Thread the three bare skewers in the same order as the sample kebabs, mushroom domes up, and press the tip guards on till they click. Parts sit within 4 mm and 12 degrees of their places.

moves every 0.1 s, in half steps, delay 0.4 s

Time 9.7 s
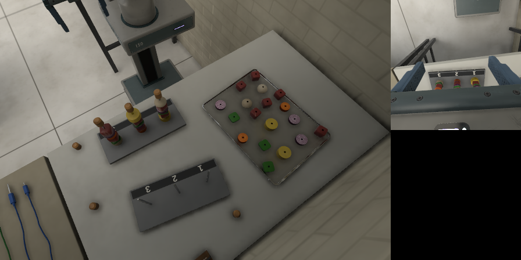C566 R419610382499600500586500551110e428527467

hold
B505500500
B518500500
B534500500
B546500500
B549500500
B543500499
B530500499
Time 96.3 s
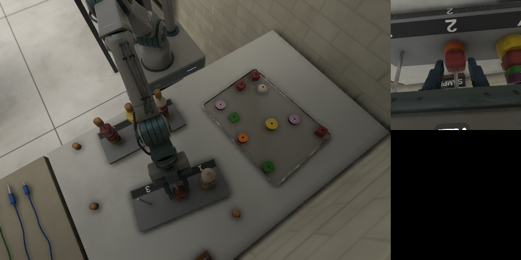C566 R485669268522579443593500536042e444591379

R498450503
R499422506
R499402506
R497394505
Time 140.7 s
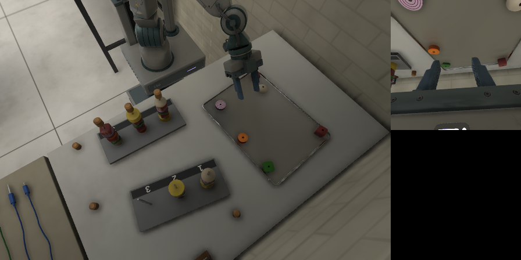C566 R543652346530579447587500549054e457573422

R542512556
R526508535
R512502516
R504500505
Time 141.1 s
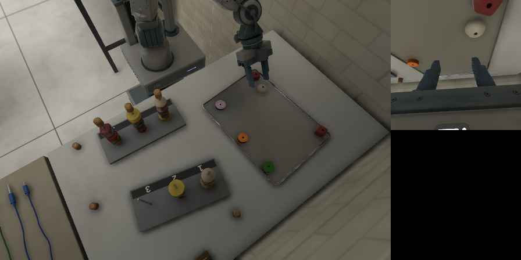C566 R557659364531579448586501551054e461574417

hold
hold
R506512490
R511530481
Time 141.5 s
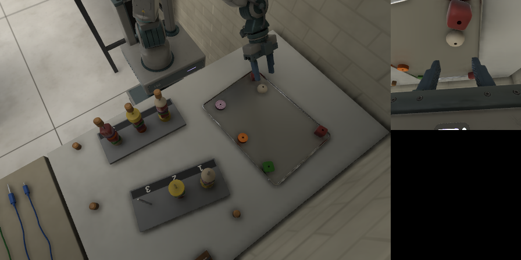C566 R562661371531580448586500552054e465575414

R514554478
R511568483
R507560492500498500500
R501542498
R498518499
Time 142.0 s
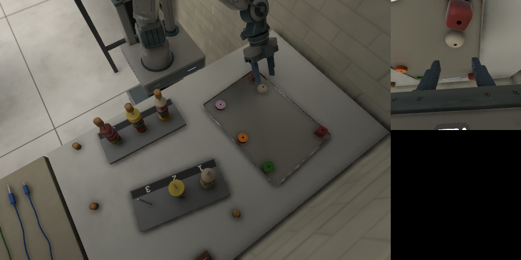C566 R563664369531580448586500552054e467576410

R498506499
R500500500
R500500500500500500489
R500500500
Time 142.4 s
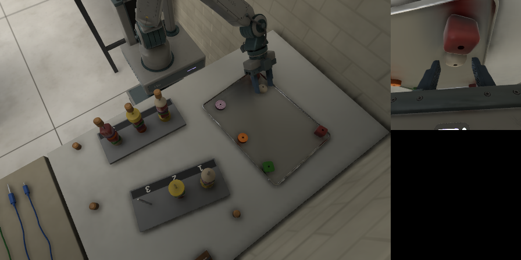C566 R565676367532580448585500552054e473580403

hold
hold
hold
hold
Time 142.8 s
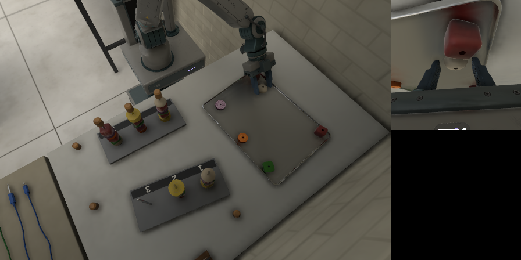C566 R565677367532580448585500552046e473580403

R500500500500500500497
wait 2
R500498500500500500497
hold
R500500500500500500497
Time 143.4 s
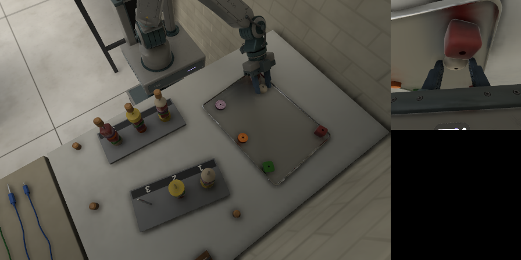C566 R565677367532580448585500552040e473580403

hold
hold
R500486500
R497468496
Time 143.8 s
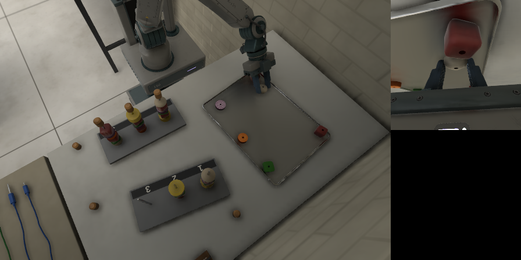C566 R565677367532580448585500552037e473580403

R481452480500500500497
R461444460500500500509e452480528
R446446445500502500500e448480533
R447460443e457486531
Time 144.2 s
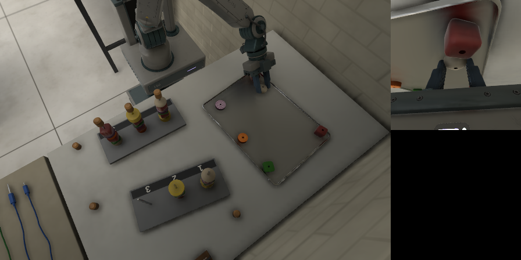C566 R565676367532580449585500552034e473580403

R470480467e479492518
hold
hold
hold
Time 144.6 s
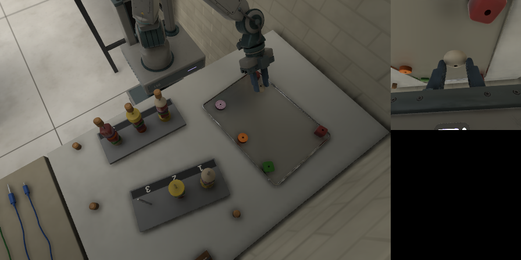C566 R558665359531580448585500552033e464576410

hold
R494488494
R485476482
R467466465
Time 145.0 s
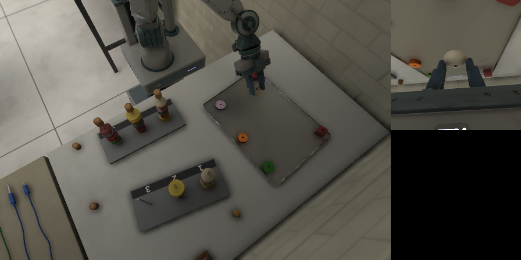C566 R554662355531580448586500552033e461575412

R450462447
R440460435500502500500
R438462431
R436466430500504500500
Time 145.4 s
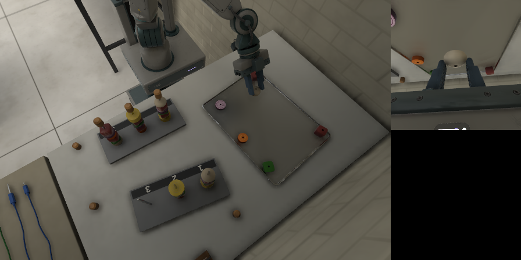C566 R551659353531580448586500552033e460574414

R433466431500504500500e482498504
R433468431500504500500
R432470428500504500500
R436472430499504502500
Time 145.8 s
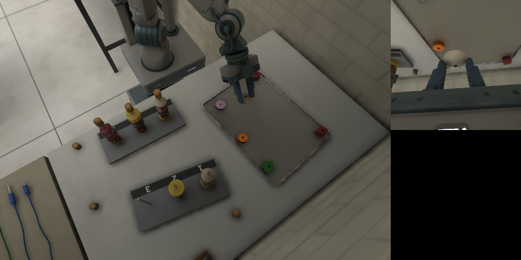C566 R538650339531580448586500551033e455573420

R434474429499504502500
R432474428500504500500
R432474428500506500500e466510463
R432476428500506500500
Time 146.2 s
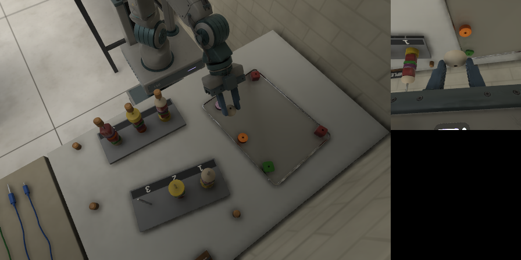C566 R524643324529580447588500548033e452573420

R432476428500506500500
R434478429500506500500
R432480428
R432480428500504500500
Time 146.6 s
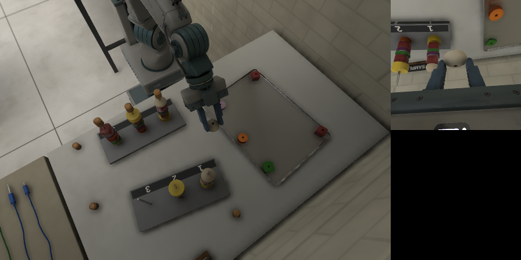C566 R509638308527580446589500545033e446574413

R432480428500506500500
R433482426e469528449
R433484426497504501500e468532446
R432488425
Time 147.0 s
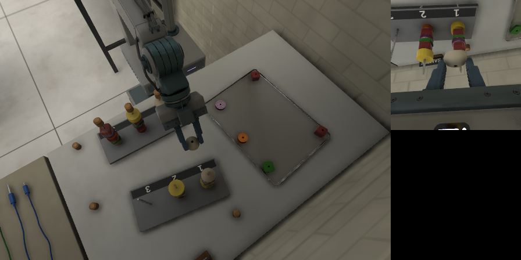C566 R494633293525580446591500542033e439578404

R432488428500504500500
R434492429500504500500
R438494434
R453498449
